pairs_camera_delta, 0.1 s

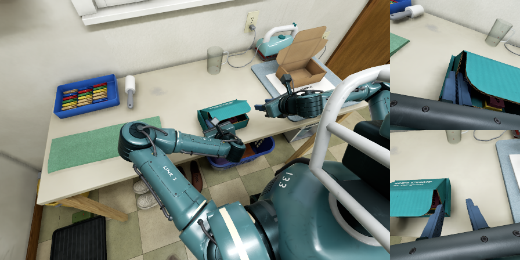R 270 -102 707, -27 -15 95, 87 -46 18, 42. L 60 -32 742, -32 -48 82, 92 -37 14, 2. Base. Camera 705, -2 -54 -84

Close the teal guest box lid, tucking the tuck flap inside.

R: position x=-4 y=-8 z=-14 rotation rx=-4.9 ry=+0.1 rz=-15.6 | L: position x=+0 y=+0 z=+1 rotation rx=+0.1 ry=+0.0 rz=+0.0 grip=-2 | base forward=+0 left=+0 turn_left=+0.0
